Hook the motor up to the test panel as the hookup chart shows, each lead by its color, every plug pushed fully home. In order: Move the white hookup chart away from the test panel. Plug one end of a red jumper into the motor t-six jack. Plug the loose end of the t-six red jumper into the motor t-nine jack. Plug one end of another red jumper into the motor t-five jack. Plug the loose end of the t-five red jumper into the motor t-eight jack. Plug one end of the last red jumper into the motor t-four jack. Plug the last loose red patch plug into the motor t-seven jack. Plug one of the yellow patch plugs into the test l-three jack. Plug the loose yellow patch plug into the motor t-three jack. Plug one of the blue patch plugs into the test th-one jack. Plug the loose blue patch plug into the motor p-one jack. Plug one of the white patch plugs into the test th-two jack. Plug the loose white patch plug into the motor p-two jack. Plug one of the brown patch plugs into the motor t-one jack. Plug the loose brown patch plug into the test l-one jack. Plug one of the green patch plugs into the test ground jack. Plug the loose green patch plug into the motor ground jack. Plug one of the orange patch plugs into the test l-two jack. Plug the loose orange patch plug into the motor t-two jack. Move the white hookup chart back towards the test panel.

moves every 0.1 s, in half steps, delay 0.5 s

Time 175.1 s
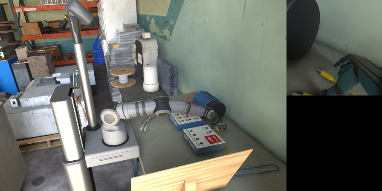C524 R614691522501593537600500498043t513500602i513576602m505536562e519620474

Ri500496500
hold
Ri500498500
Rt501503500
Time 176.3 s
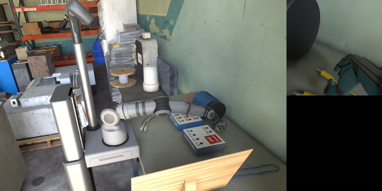C524 R614691522501593537600500498012t514521590i515554590m505536561e519620474

R500520504
R500518502
hold
hold
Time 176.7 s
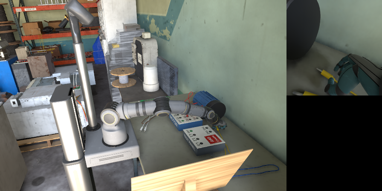C524 R614692522501593537600500498013t514522591i514558591m505537562e519621474

hold
Rt500502500i500498500
Rt500505500i500495500
hold
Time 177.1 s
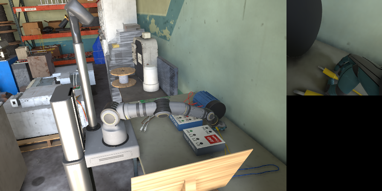C524 R614695523501593537600500498013t514521590i514558591m505537562e520623475

Ri500496500
Ri501496500
Ri501496501
Rt500502501i501496501
Rt500503500i500495500
Ri500495500
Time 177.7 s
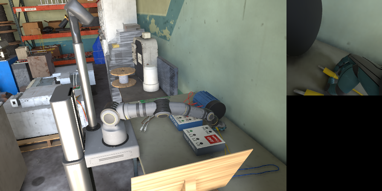C524 R614695522501593537600500498008t515525590i515554591m505537562e520623475

Rt500500499i500499499
Rt500503498i501496497m500500498
Rt500507497i501493496m500500497
Rt500508497i501492496
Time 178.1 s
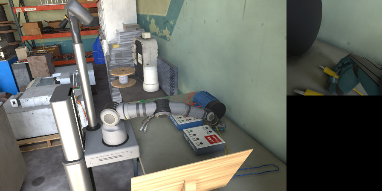C524 R614695522501593537600500498004t515526590i516550592m505537562e520623475

Rt501509497m500500497
Ri502492497m500500497
hold
Rm500500497
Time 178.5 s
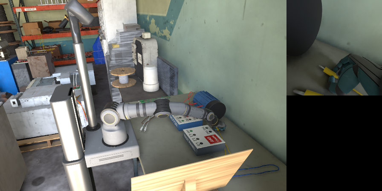C524 R614695522501593537600500498003t515527589i516548591m505537561e520623475

R500502500
hold
Ri499492495m500500498
Rt501511495i500490493
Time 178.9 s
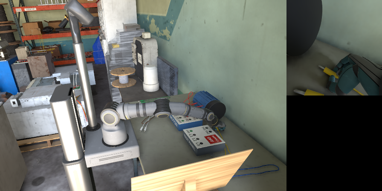C524 R614695522501593537600500498002t515528590i516547591m505537558e520623475

R500494500t503518490i502484488m500501499
R500484498t503521487i504481486m500501499
R498464496498500500500t503522487i505481486
R496440494494498500500t503518490i504483489m500500499
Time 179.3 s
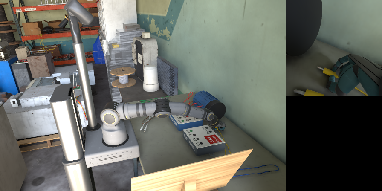C524 R614695523501593537600500498002t515528590i518547592m505537555e520623475

R489414489484496499500t502514493i503487492m500501498
R483390481472494500500t501510496i502490495
R474370469458492498500t501511495i502489494m500500499
R464360458446490497500
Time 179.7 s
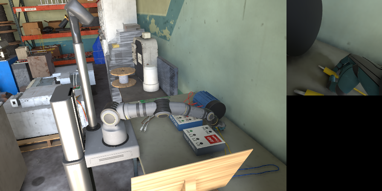C524 R614695523501593537600500498001t515528589i516547591m505537554e520623475

R453366445436488496500t502514493i503486491m500499501e445380517
R440380431430486494500t502516491i502484489
R427408412425486492500t503518489i503483487
R416436395425486490500t503520488i504481486
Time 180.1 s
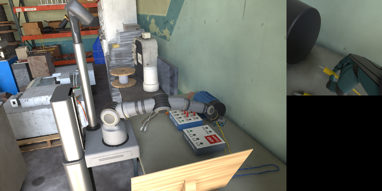C524 R612682521501596529600499500002t515528590i515547592m505539552e517610474

R405464379425488490500t504522486i505480484
R399484371425488488500i505480484
R396496368427488488500
R399502369429488486500
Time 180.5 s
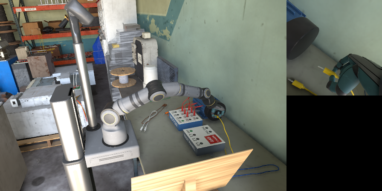C524 R605663512503600498600498507001t514528590i516547592m505538552e508592476

R409508379437490488500
R424518396445492489500
R445532419460494492500
R467546442474496493500
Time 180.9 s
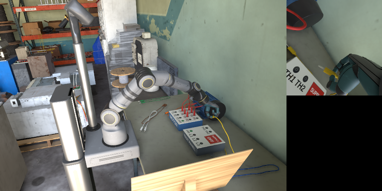C524 R592656493510591461599496515001t514529590i516547591m505538553e495578478

R484554463t503518490i504483488
R495558478492498498500t502514493i503486491m500501499
R499550488t502510496i502490494
R500538494498500500500
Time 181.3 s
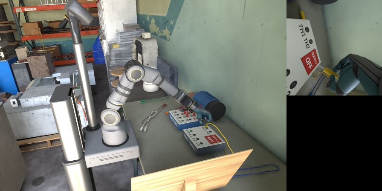C524 R579657475518573435597495522001t515529590i516547592m505538553e487573479

R500524498t502510495
hold
hold
hold
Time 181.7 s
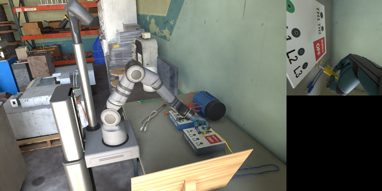C524 R576663469521567429597494523001t514529590i516547592m505538552e489574479

hold
hold
hold
R500506496
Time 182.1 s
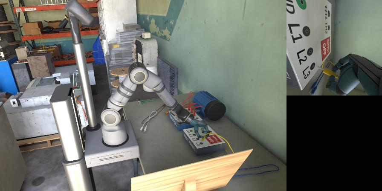C524 R576668468521567428597495524002t515528590i517547592m505539552e493576479

R498512496
R498512494
hold
R500504498
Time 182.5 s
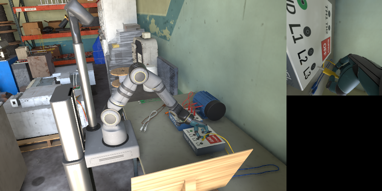C524 R576669468521567428597495524002t515528590i517547592m505539552e493577479

hold
hold
hold
hold
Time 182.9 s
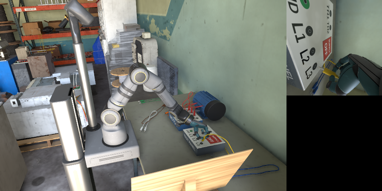C524 R575670468521567428597495523002t515528590i517547592m505539552e493577478

hold
hold
hold
hold
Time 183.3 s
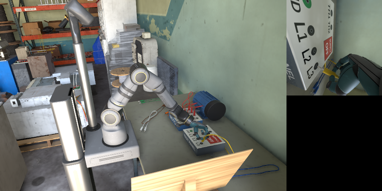C524 R575670468521567428597495523002t515528590i517547592m505539552e494577478

hold
hold
hold
hold
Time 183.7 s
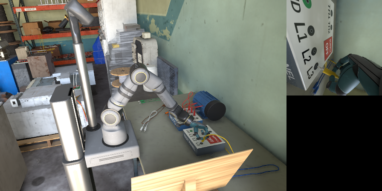C524 R575670468521567428597495524002t515528590i517547592m505539552e494577478

hold
hold
R500500500
R498502500
